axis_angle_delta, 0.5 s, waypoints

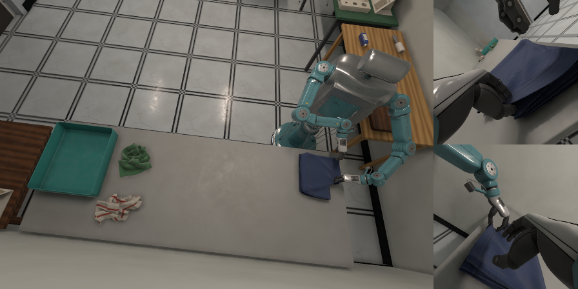R 392 129 938, 17 25 -95, 93 28 23, 46, tips 15 16 124, 21 77 125, 4 77 125. L 526 213 857, 6 -17 -98, -35 92 -18, 19, tips 15 -30 124, 21 -64 126, 4 -64 126. Base. Camera 1213 -471 2195, -37 -12 -92, -44 89 6

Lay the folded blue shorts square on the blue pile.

right position: 0.0 0.0 0.0; rotation: -0.60 0.79 -0.16 0.5; gripper: 4.6; thumb: 0.0 0.1 0.0; index: 0.0 0.0 0.0; middle: 0.0 0.0 0.0
left position: -0.2 0.6 -0.1; rotation: 0.95 0.32 0.01 4.3; gripper: 4.1; thumb: -0.1 1.3 0.0; index: 0.0 -0.9 0.0; middle: 0.0 -0.8 0.0
base: 0.0 0.0 0.0
